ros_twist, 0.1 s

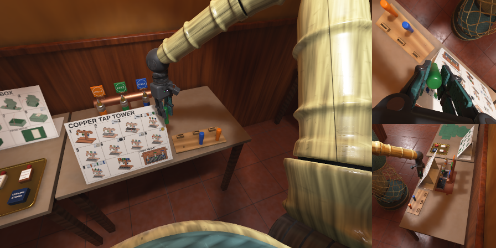R 706 -184 984, -8 -1 -100, -34 94 2, 24. Base. Camera 126 -34 1476, 66 -29 -69, -40 -92 0

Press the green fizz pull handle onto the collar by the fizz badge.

twist: {linear: {x: 0.107, y: 0.120, z: 0.173}, angular: {x: -0.01, y: 0.06, z: -0.04}}
gripper: {position: 0.000}
cmd_vel: {linear: {x: 0.000, y: 0.000}, angular: {z: 0.00}}
